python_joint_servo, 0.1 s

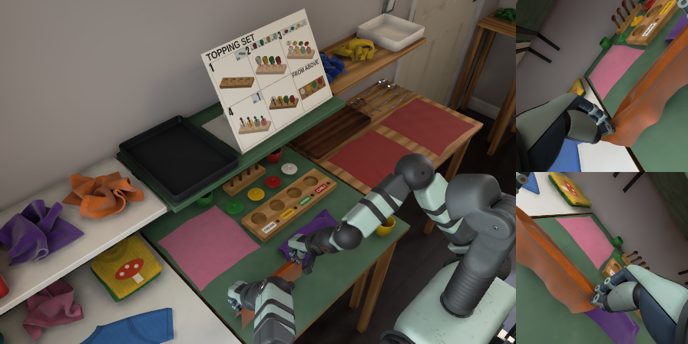R joints 134 -6 65 106 63 0 20, 460 51 117, 0 0 -100, 100 -1 0, 0, tips 12 34 105, 18 42 106, 2 40 104, -11 38 102. L joints 156 47 27 130 45 8 -21, 460 256 114, 0 -1 -100, -100 0 0, 0, tips 14 -32 104, 17 -45 105, 4 -41 105, -11 -38 102. Torso joints 609. Base. Camera -8 626 1165, 54 -49 -69, -68 -73 -1
right.servo_j([2.342, -0.097, 1.128, 1.842, 1.102, -0.006, 0.349])
right.gripper.move(0.000)
right.move_thumb(0.012, 0.034, 0.105)
right.move_index(0.018, 0.042, 0.106)
right.move_middle(0.002, 0.040, 0.104)
right.move_ring(-0.011, 0.038, 0.102)
left.servo_j([2.716, 0.813, 0.466, 2.266, 0.788, 0.146, -0.375])
left.gripper.move(0.000)
left.move_thumb(0.014, -0.032, 0.104)
left.move_index(0.017, -0.045, 0.105)
left.move_middle(0.004, -0.041, 0.105)
left.move_ring(-0.011, -0.038, 0.102)
torso.move(0.609)
base.move(0.000, 0.000, 0.000)

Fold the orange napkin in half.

right.servo_j([2.387, -0.077, 1.149, 1.821, 1.113, -0.063, 0.314])
right.move_thumb(0.018, 0.073, 0.081)
right.move_index(0.015, 0.019, 0.093)
right.move_middle(0.005, 0.032, 0.099)
right.move_ring(-0.011, 0.039, 0.102)
left.servo_j([2.783, 0.806, 0.476, 2.251, 0.818, 0.066, -0.373])
left.move_thumb(0.018, -0.068, 0.082)
left.move_index(0.016, -0.022, 0.094)
left.move_middle(0.005, -0.030, 0.099)
left.move_ring(-0.011, -0.039, 0.102)
